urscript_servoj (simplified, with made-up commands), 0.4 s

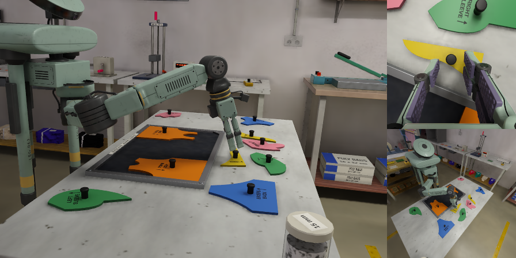R joints 51 99 -70 89 -85 92 11, 818 -20 63, 28 16 -95, 50 -87 0, 39. Torso joints 601. Base. Camera 999 -1068 387, -28 92 -26, 95 30 4
servoj([0.8942, 1.7192, -1.2157, 1.5618, -1.4813, 1.6011, 0.1882])
rq_move(173)
set_torso([0.601])
set_base([0.000, 0.000, 0.0000])

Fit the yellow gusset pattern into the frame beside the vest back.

servoj([0.8882, 1.7020, -1.2355, 1.5674, -1.4996, 1.5813, 0.1929])
